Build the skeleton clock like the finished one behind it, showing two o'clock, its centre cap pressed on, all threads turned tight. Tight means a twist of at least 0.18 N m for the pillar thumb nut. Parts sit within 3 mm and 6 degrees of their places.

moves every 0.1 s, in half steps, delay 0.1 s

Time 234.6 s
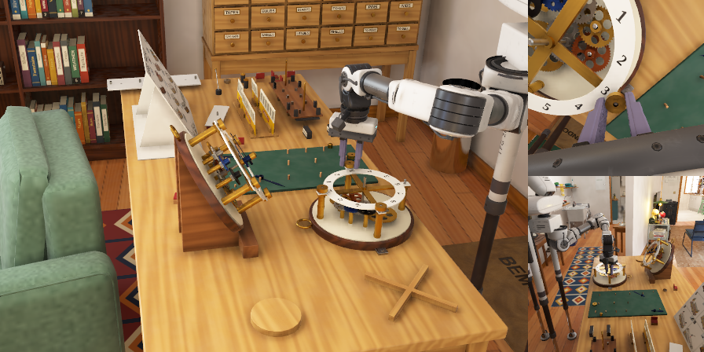C528 R561689612500600499407500537026e596617531

R500500500500614500500e496536490
R500500500500614497500
R499500501500614497500
R499500501500614500500
R499500501500614500500
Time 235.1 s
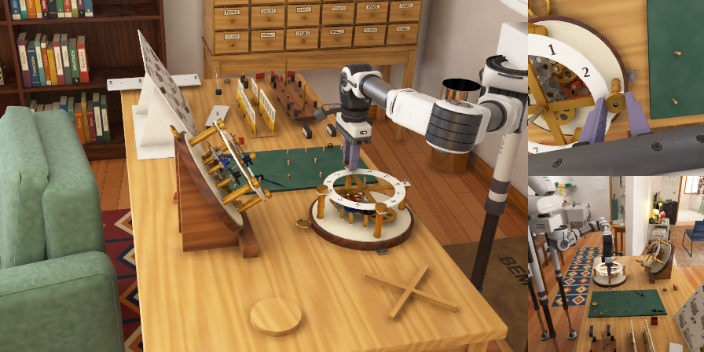C528 R561689612500600499480501598026e595624529

R499500501500614500500
R499500501500614500500
R497500503500616500500e493528502
R499500504500616500500
R499500504501614499500
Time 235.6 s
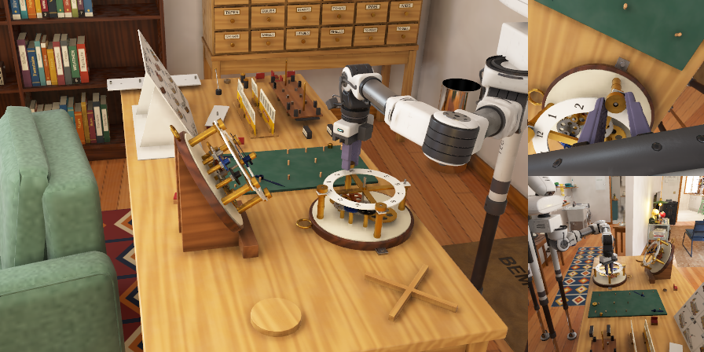C528 R561689611500600499573501568026e595630529

R499500504501614499500
R499500504501616499500
R500500506501616499500
R502500504501614499500
R502500504500614497500
